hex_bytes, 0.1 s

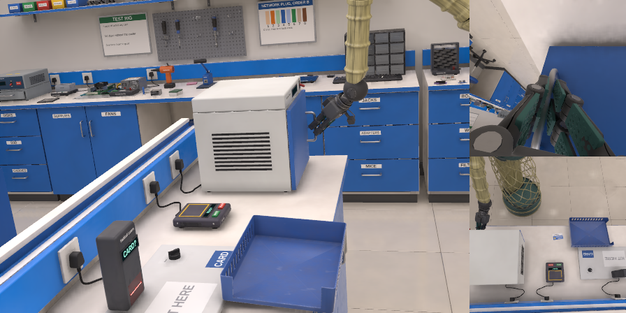R 262 545 2127, -57 67 47, -63 2 -78, 10. Camera 690, -3 28 96, 100 9 0

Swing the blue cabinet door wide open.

80E8047F3800800800FFF
